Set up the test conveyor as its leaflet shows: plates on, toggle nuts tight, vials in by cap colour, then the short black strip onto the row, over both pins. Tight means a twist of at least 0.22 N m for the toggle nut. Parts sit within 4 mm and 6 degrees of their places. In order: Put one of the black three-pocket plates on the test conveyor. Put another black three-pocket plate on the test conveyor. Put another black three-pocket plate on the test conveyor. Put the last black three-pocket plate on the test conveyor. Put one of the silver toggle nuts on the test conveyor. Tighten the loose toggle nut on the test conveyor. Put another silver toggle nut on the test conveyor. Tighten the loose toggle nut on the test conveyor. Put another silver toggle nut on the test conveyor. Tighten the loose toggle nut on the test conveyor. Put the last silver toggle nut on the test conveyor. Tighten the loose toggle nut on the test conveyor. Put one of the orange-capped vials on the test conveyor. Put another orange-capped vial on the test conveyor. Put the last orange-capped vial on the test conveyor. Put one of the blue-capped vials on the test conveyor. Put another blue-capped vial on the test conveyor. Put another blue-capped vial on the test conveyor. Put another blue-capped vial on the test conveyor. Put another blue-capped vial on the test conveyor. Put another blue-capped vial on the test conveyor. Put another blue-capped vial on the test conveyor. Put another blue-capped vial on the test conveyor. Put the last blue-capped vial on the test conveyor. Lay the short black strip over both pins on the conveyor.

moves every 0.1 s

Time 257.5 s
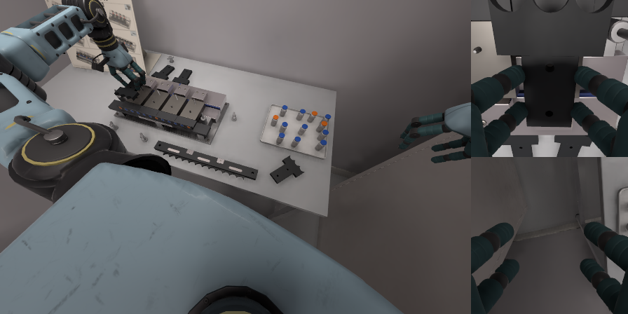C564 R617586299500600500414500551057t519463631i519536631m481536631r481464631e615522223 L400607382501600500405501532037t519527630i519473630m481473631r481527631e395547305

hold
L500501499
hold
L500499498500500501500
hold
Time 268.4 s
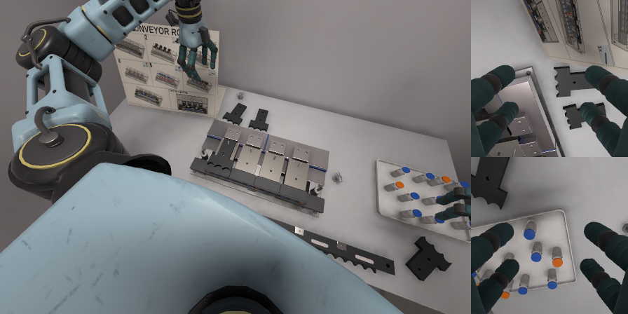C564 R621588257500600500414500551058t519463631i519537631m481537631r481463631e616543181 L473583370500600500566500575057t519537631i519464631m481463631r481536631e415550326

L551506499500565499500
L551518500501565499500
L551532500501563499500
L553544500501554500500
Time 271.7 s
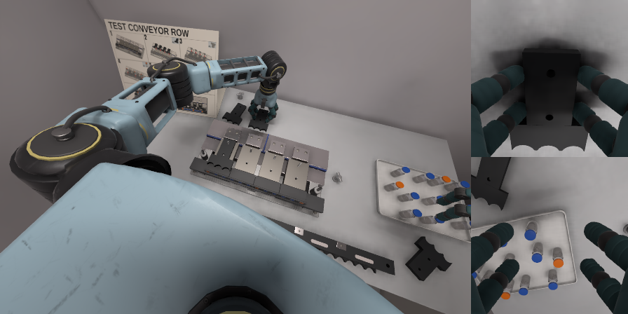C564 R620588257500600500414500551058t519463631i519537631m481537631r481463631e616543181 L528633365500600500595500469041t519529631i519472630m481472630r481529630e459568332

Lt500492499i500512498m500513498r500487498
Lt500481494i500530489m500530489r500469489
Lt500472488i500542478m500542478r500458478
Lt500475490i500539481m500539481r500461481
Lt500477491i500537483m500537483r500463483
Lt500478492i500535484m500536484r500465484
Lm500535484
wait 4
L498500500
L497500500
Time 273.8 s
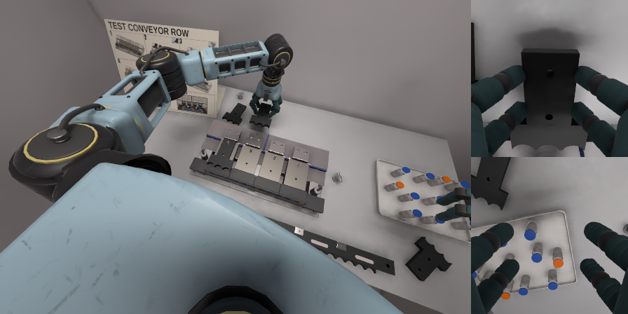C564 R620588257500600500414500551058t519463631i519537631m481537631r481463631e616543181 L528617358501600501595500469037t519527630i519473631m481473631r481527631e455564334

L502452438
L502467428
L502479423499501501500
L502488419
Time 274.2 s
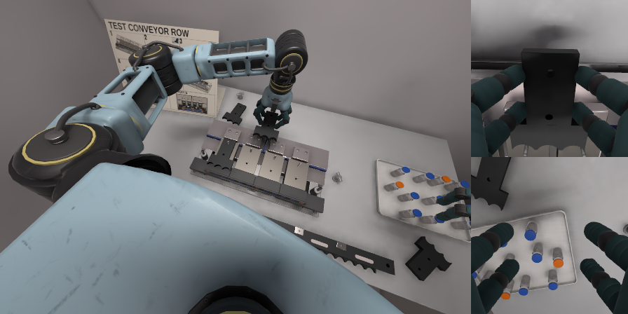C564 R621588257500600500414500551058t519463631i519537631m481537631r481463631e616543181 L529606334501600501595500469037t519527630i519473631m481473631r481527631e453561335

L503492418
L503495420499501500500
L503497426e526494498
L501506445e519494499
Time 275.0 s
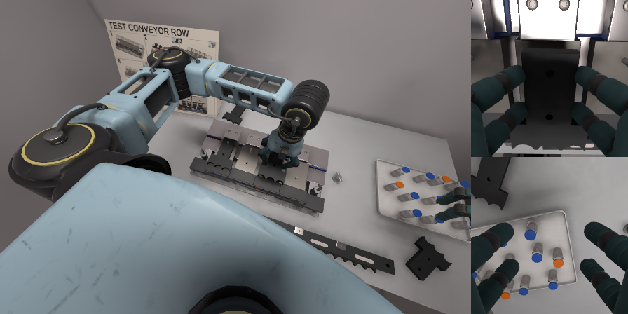C564 R620588257500600500414500551058t519463631i519537631m481537631r481463631e616543181 L531608301500600501595500468037t519527630i519473631m481473631r481527631e462562334

hold
hold
L498499499
L497500499
L496501499
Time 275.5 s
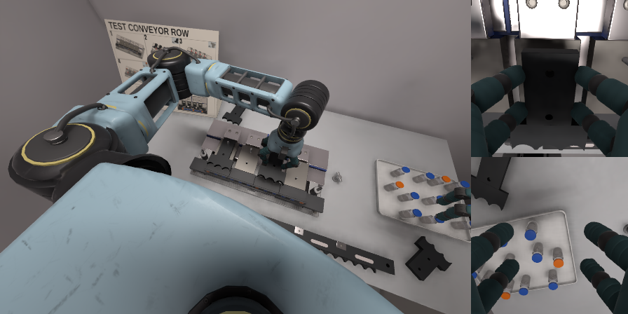C564 R620588257500600500414500551058t519463631i519537631m481537631r481463631e616543181 L531608301500600500595500468037t519527630i519473631m481473631r481527631e462562334

L497502499
L498503499
L499504500
L499505500
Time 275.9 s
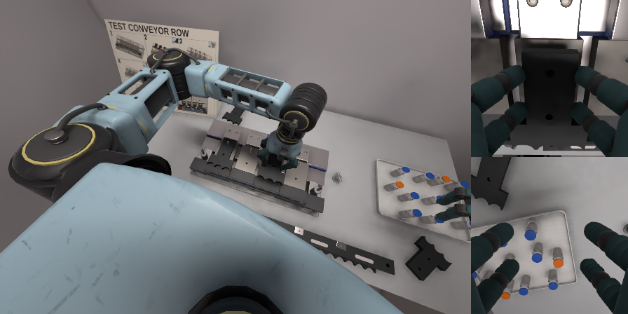C564 R621588257500600500414500551058t519463631i519537631m481537631r481463631e616543181 L530610301500600500595500468037t519527630i519473631m481473631r481527631e462562334

L498505500
L498506500
L499507500
L499506499
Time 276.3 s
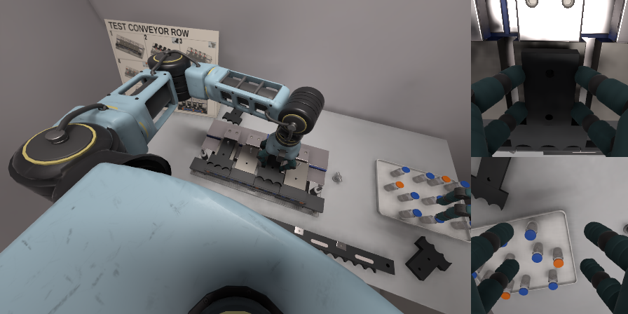C564 R621588257500600500414500551058t519463631i519537631m481537631r481463631e616543181 L530612301500600500595500468037t519527630i519473631m481473631r481527631e461563334

L499506499
L499506499
L499506500
L499506500
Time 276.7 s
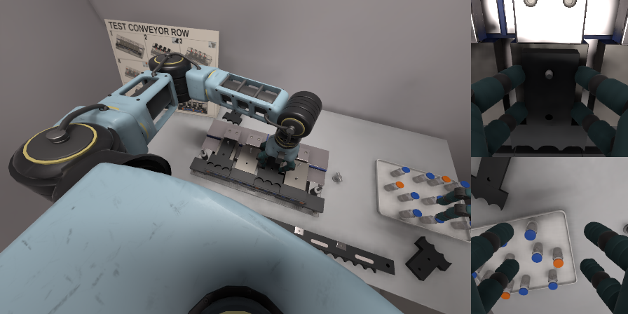C564 R621588257500600500414500551058t519463631i519537631m481537631r481463631e616543181 L530614301500600500595500468037t519527630i519473631m481473631r481527631e461564333

L499506500
L499505499
hold
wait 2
L499499500
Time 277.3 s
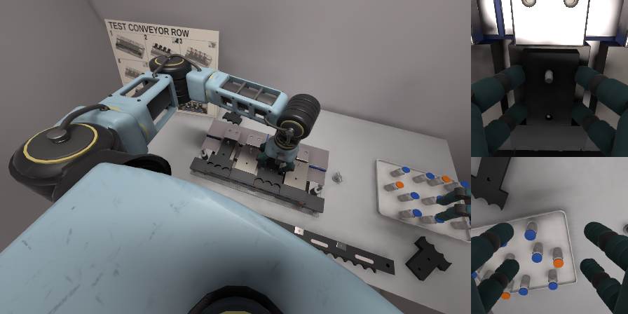C564 R621588257500600500414500551058t519463631i519537631m481537631r481463631e616543181 L530616301500600500595500468037t519527630i519473631m481473631r481527631e461565333

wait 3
L499500499t500487497i500523492m500523492r500478492
Lt500498499i500504499m500504499r500496499
Lt500502500i500498500m500498500r500502500
Lt500503500i500496500m500496500r500503500
Lt500507500i500493500m500493500r500508500
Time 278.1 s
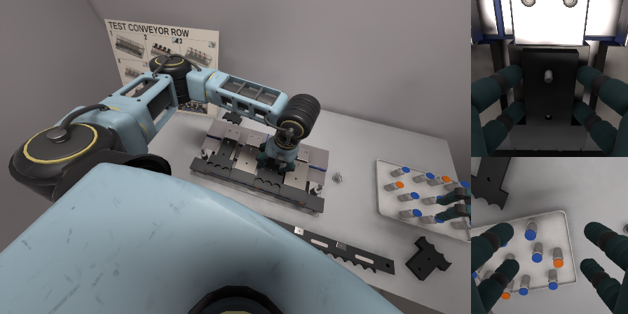C564 R621588257500600500414500551058t519463631i519537631m481537631r481463631e616543181 L530616301500600500595500468044t519530630i519470631m481469631r481530631e461565333

Lt500507500i500492500m500493500r500508500
Li500495500m500495500r500506500
Lr500502500
R499503497500501500500 L498495500t500500501
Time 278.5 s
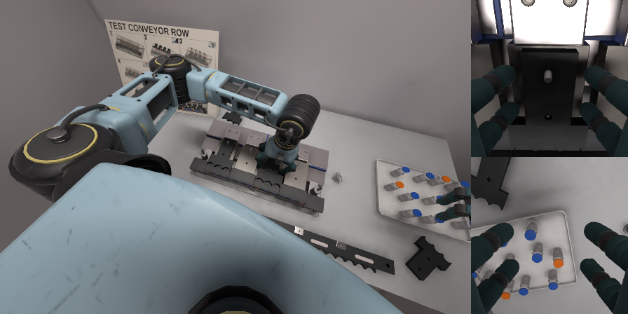C564 R621588257500600500414500551058t519463631i519537631m481537631r481463631e616543181 L530616301500600500595500468056t519536630i519464631m481464631r481536631e461565333

R502511489500505500500 L498482500
R504522479500510500500 L492470505
R507535467500515500500 L477465517
R509544459500518500500 L460468530
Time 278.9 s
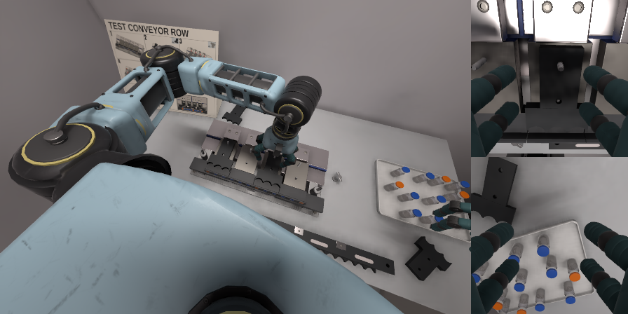C564 R623597249499600500421499562058t519463631i519537631m481537631r481463631e613549175 L526606304501600500595500468056t519536631i519464631m481464631r481536631e458561335

R510549455499520499500 L446474540
R510550454499521499500 L440479545
R510549454499521499500 L437483547
R510544458500519499500 L437484547
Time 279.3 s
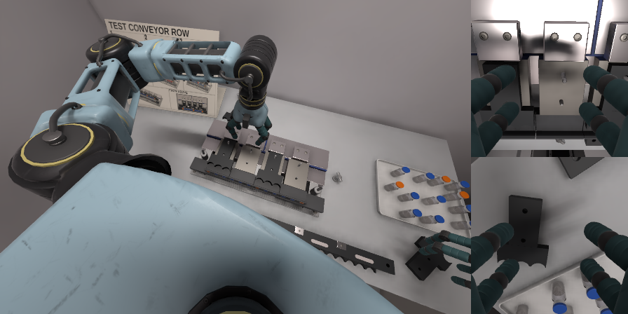C564 R627614234499600500439499579058t519463631i519537631m481537631r481463631e604559162 L507599320502600500595499468056t519536631i519464631m481464631r481536631e435556334

R508535467500515499500 L437484547
R505524477499510499500 L437484547
R502513488 L437484547
L437484547
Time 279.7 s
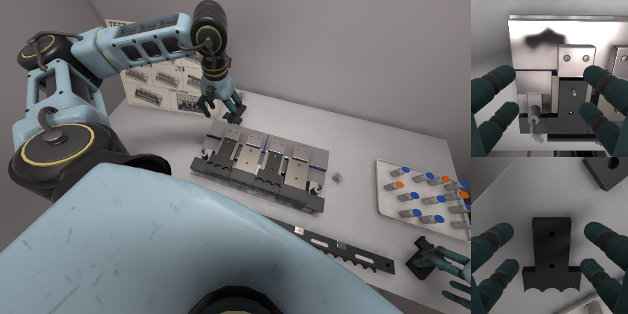C564 R629623226500600500448500586058t519463631i519537631m481537631r481463631e598561157 L486593336501600500595499468056t519536631i519464631m481464631r481536631e412551324

L439484546
R500499499 L444486541500500501500
L455489533
L468492523
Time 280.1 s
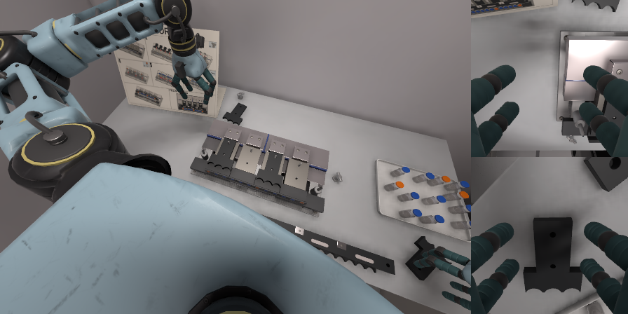C564 R629623226500600500448501586058t519463631i519537631m481537631r481463631e598561157 L468589350501600500595499468056t519536631i519464631m481464631r481536631e401548315

L482496513
L492498505
hold
hold
R505507504
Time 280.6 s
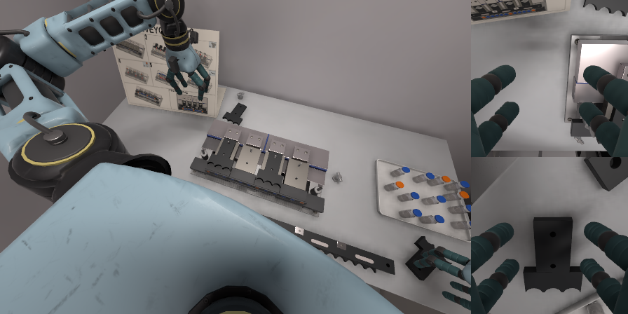C564 R629623226500600499448501586058t519463631i519537631m481537631r481463631e598561157 L465588352501600500595499468056t519536631i519464631m481464631r481536631e400547313

R511515509e515488511
R513520511e520483516
R511520509e518482515
R507519506501500500500e512487510
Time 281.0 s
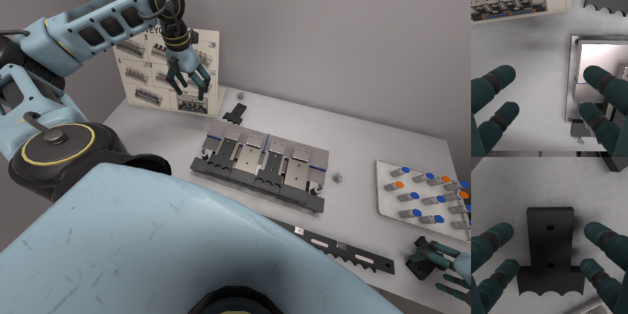C564 R633629230500600499448501586058t519463631i519537631m481537631r481463631e603557161 L465588352500600500595500468056t519536631i519464631m481464631r481536631e400547313

R503516502e508492508
R500510500
hold
hold
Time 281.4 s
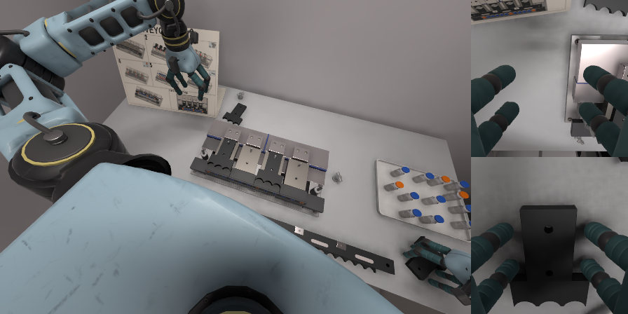C564 R634633230500600500448500586058t519463631i519537631m481537631r481463631e605555163 L465588352500600500595500468056t519536631i519464631m481464631r481536631e400547313

hold
Rt500506500i500494500m500494500r500506500
Rt500503500i500496500m500496500r500504500
Rt500512498i500481497m500481497r500519497
Rt500505500i500495500m500495500r500505500
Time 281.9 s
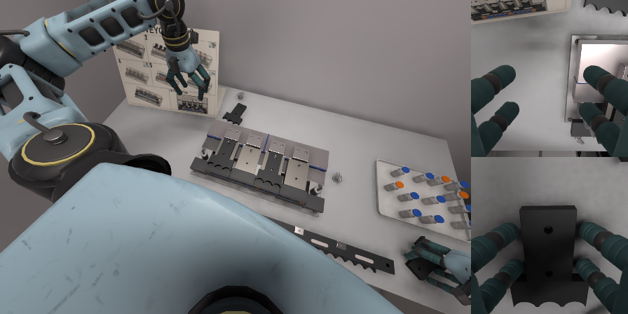C564 R634633230500600500448500586045t519469631i519530631m481530631r481470631e605555163 L465588352500600500595500468056t519536631i519464631m481464631r481536631e400547313

Rt500504501i500496501m500496501r500500501
Rt500508499i500488497m500487497r500514497
Rt500519494i500470489m500470489r500532489
Rt500529488i500458478m500457478r500544477
Rt500527489i500460479m500459479r500542479
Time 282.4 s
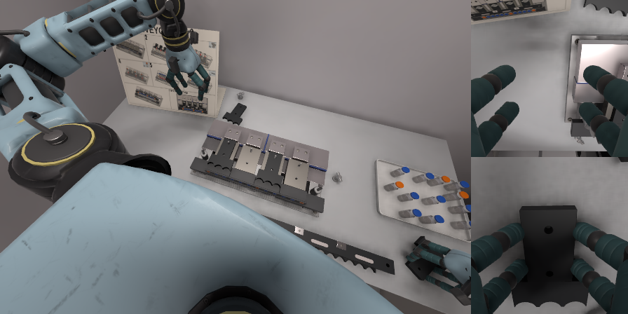C564 R634633230500600500448500586037t519473630i519526631m481527631r481473631e605555163 L465588352500600500595500468056t519536631i519464631m481464631r481536631e400547313

Rt500525491i500461481m500461481r500539481
Rt500523492i500462482m500462482r500537482
Rt500522492i500463483m500463483r500537483
Ri500464483m500464483r500536483
Ri500464484r500536484
R499498500
R497485502
R491471506
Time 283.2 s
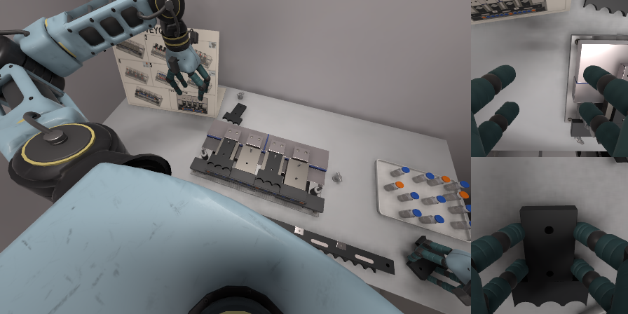C564 R633631231500600500448500586037t519473630i519527631m481527631r481473631e605555163 L465588352500600500595500468056t519536631i519464631m481464631r481536631e400547313

R474464519
R456464533500499500500
R442468544500494500500
R437470548500486500500
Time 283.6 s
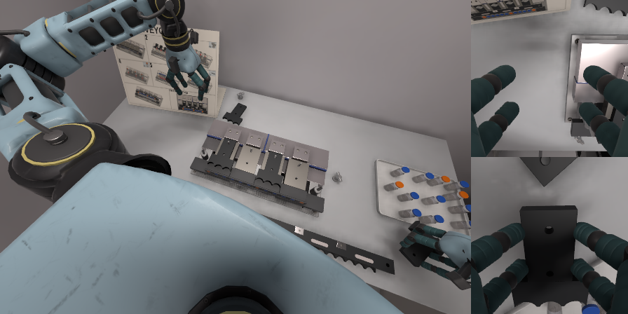C564 R619619242501600500445500584037t519473630i519527631m481527631r481473631e607553166 L465588352500600500595500468056t519536631i519464631m481464631r481536631e400547313

R438473547500468501500
R443475543500451501500
R449478537500438501500
R455481531500433501500e517481545
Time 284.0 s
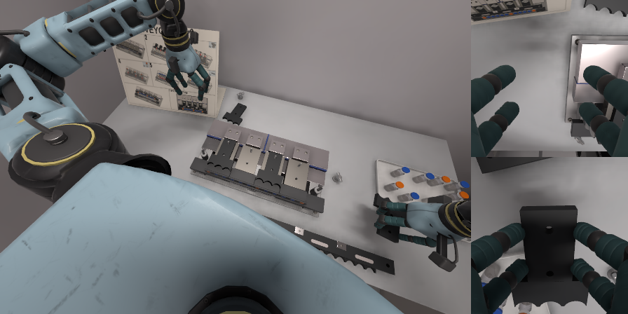C564 R600610257501600499409501540037t519473630i519527631m481527631r481473631e616547181 L465588352500600500595500468056t519536631i519464631m481464631r481536631e400547313

R460483528500431501500e513478545
R462484528500431501500
R463486528501431501500t500521493
R463488528501430501500
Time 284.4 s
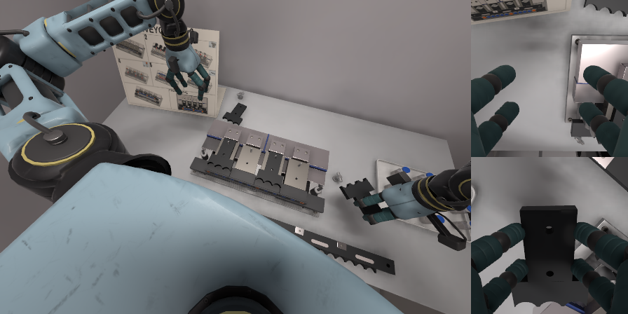C564 R587605266501600499408500460037t519473630i519527631m481527631r481473631e620540197 L465588352500600500595500468056t519536631i519464631m481464631r481536631e400547313

R463490527501430501500
R462493527500430501500e498485551
R462495527500431501500e494486552
R462497528501431501500e491489551
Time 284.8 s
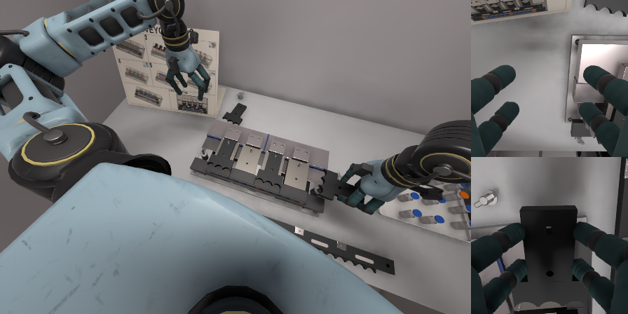C564 R574603276501600499468499405037t519473630i519527631m481527631r481473631e620535214 L465588352500600500595500468056t519536631i519464631m481464631r481536631e400547313

R463499528501431501500e489492548
R463499528501430501500
R463499527501430501500
R462499527501431501500
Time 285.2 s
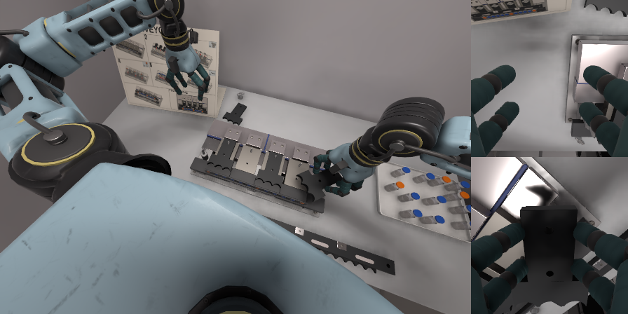C564 R562603286500600499548499412037t519473630i519527631m481527631r481473631e615532231 L465588351500600500595500468056t519536631i519464631m481464631r481536631e400547313

R464501526501434501500
R467503524501439501500
R476510517501455501500
R485517510501472501500e490508518
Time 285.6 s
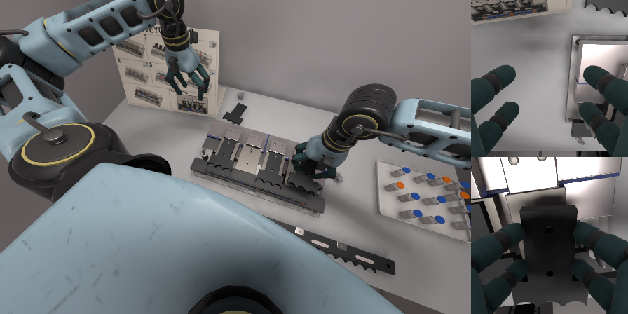C564 R552605293500600499592499460037t519473630i519527631m481527631r481473631e609534244 L465588351500600500595500468056t519536631i519464631m481464631r481536631e400547312

R493515504501486501500e495505509
hold
hold
R500500498501500500500
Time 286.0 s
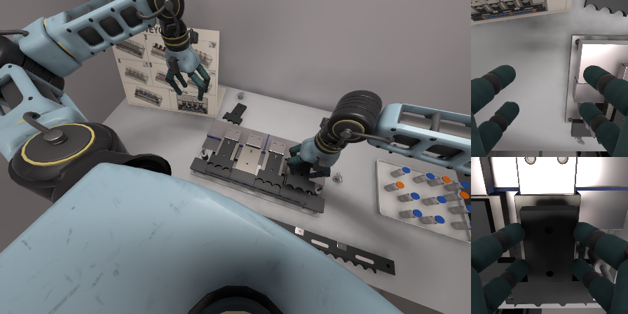C564 R550608294500600500595500468037t519473630i519527631m481527631r481473631e608536247 L465588351500600500595500468056t519536631i519464631m481464631r481536631e400547313

hold
hold
R500499499
R499500500500501499500
hold
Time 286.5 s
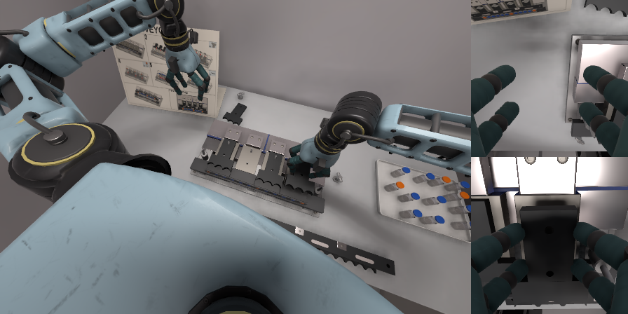C564 R550608294500600500594500467037t519473630i519527631m481527631r481473631e608536247 L465588351500600500595500468056t519536631i519464631m481464631r481536631e400547313

R499502499
R500503499
R500504498
R500505499
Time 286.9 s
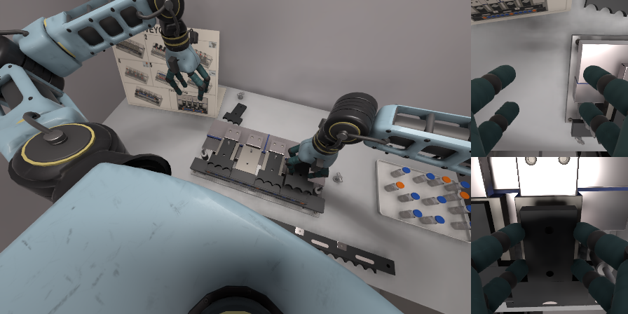C564 R550609294501600500594499466037t519473630i519527631m481527631r481473631e607536247 L465588351501600500595500468056t519536631i519464631m481464631r481536631e400547313

R500505498
R500506499
R500506498
R501506498
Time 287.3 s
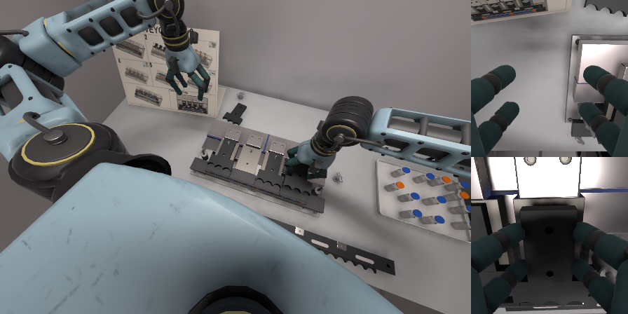C564 R550611294501600500594499466037t519473630i519527631m481527631r481473631e607537248 L465588351501600500595500468056t519536631i519464631m481464631r481536631e400547313

R501506498
R501506499
R500506499
R500506499
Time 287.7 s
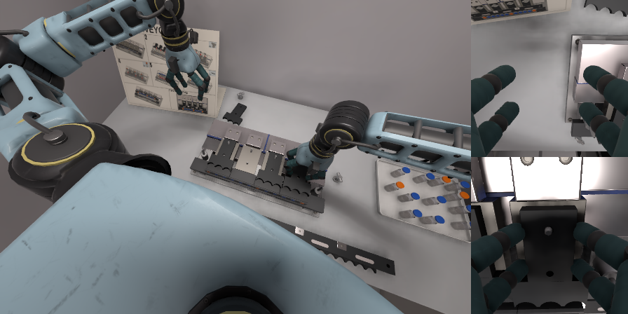C564 R550614294501600500594499467037t519473630i519527631m481527631r481473631e607538248 L465588351501600500595500468056t519536631i519464631m481464631r481536631e400547313

R500506499
R500505499
hold
R500502498
hold
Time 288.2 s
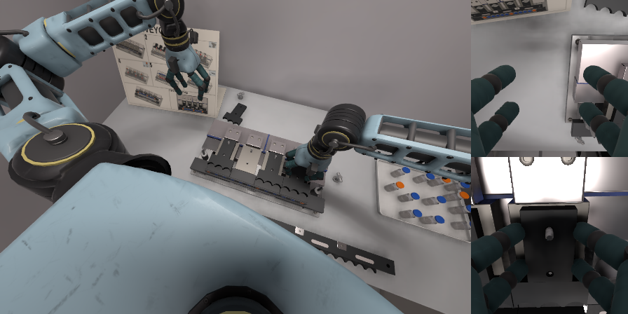C564 R550616294501600500594499467037t519473630i519527631m481527631r481473631e607539248 L465588351501600500595500468056t519536631i519464631m481464631r481536631e400547313

hold
R500499499
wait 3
R500500499t500518495i500469487m500468487r500531487
Rt500508498i500486496m500486496r500514496
Rt500499500i500501500m500501500r500499500
Rt500497500i500503500m500503500r500497500
Rt500496500i500504500m500504500r500496500
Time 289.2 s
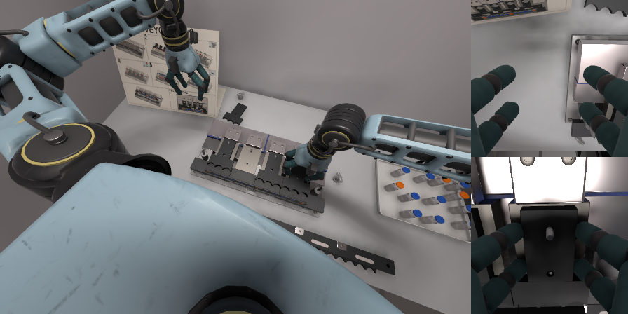C564 R550615295501600500594499467042t519471630i519529631m481529631r481471631e607539249 L465588351501600500595500468056t519536631i519464631m481464631r481536631e400547313

Rt500492500i500507500m500507500r500492500
Rt500494500i500507500
Rt500497501i500505500
R501499498t500499501i500502500r500498500 L501499499t500501500i500499501r500501501
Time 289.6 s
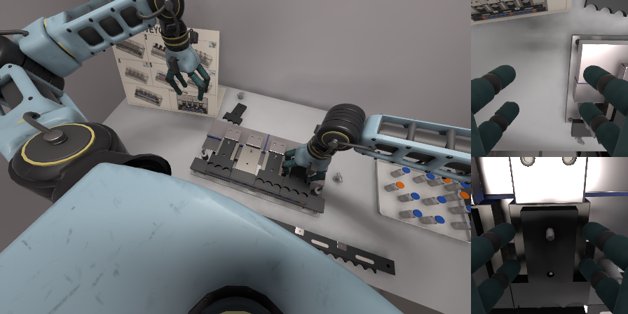C564 R550616294501600500594499467055t519464630i519536631m481535631r481464631e607539249 L465588351501600500595500468056t519536631i519464631m481464631r481536631e400547313

R501489498 L510500505500501501500
R502476498500500501500 L523501513500503501500i500499500r500501500
R514465492 L541502525500506500500
R530460483 L555503534500508500500
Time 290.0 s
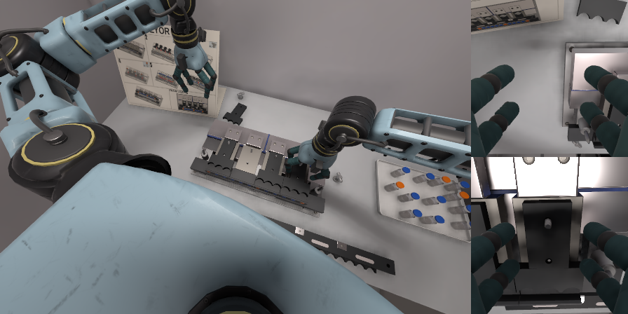C564 R551609294500600500594500466056t519464631i519536631m481536631r481464631e609536246 L471589356500600499594500465057t519537631i519463631m481464631r481537631e407549319

R547465473 L564504539501509500500
R559474466 L568504540501509500500
R566481463 L567507539502509500500
R567484462e518505428 L563513537502508500500
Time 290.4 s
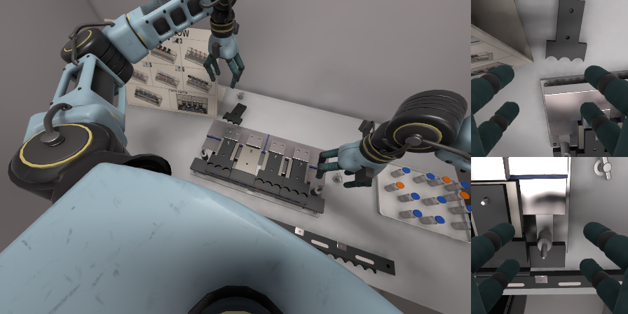C564 R569599284500600501594501466056t519464631i519536631m481536631r481464631e618534225 L493591370499600498589500455058t519537631i519463631m481464631r481537631e430553332

R567485462e511507428 L547523528502506499500
R567486462e504509432 L528533516502504499500
R567486462 L511540507
R566486462 L502544502
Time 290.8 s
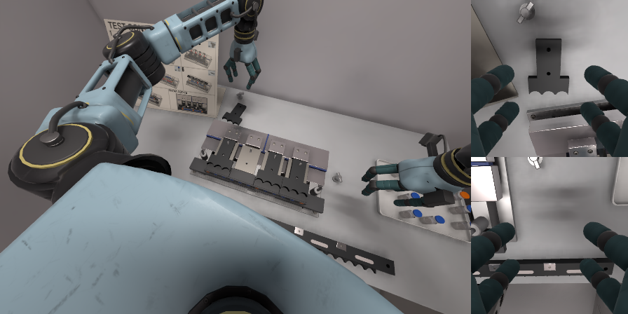C564 R592594272499600501594501467056t519464631i519536631m481536631r481464631e620538200 L506601378499600499587500450058t519537631i519463631m481464631r481537631e443556335

R565486462 L499545500
R564487464 L499546500
R554489470 L499542499
R541492476 L499536499
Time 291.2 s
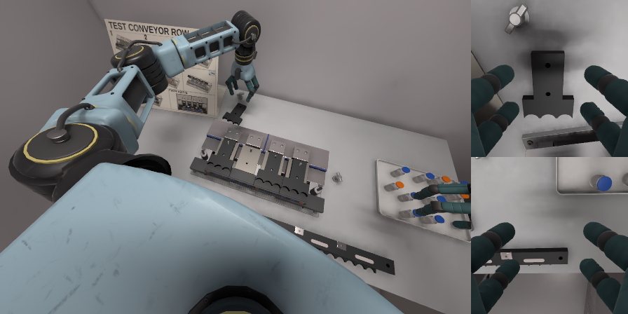C564 R614589260499600501594501467056t519464631i519536631m481536631r481464631e617543184 L506616378500600499587500450058t519537631i519463631m481464631r481537631e443562334

R524495485 L499524499
R511497492 L499512500
hold
hold
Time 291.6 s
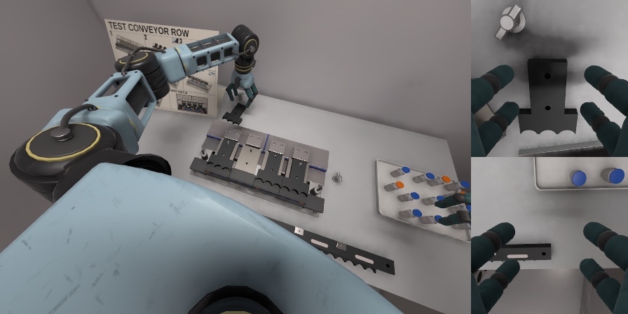C564 R621588257500600500594500467056t519464631i519536631m481536631r481464631e616544181 L506623378500600500587500450058t519537631i519463631m481464631r481537631e443564334

hold
L495507493
L491515487500499500500
L489520485
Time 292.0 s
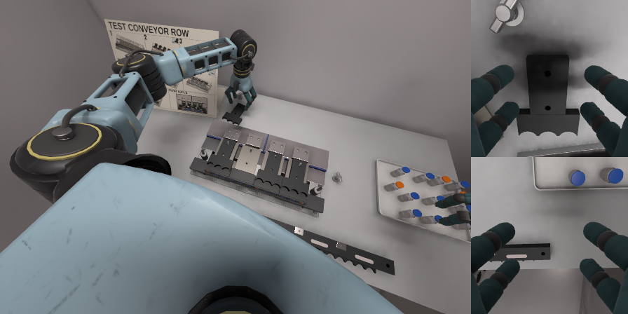C564 R621588257500600500594500467056t519464631i519536631m481536631r481464631e616544181 L504626376500600500587500450058t519537631i519463631m481464631r481537631e441565333

L490520487
L493519492
L497517495
L499511498
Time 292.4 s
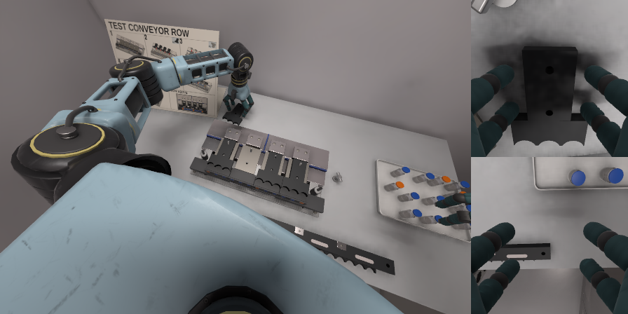C564 R621588257500600500594500466056t519464631i519536631m481536631r481464631e616544181 L502632373500600500587500451058t519537631i519463631m481464631r481537631e439567332

hold
L499501499
hold
Lt500488500i500512500m500511500r500488500
Lt500493499i500511499m500511499r500489499
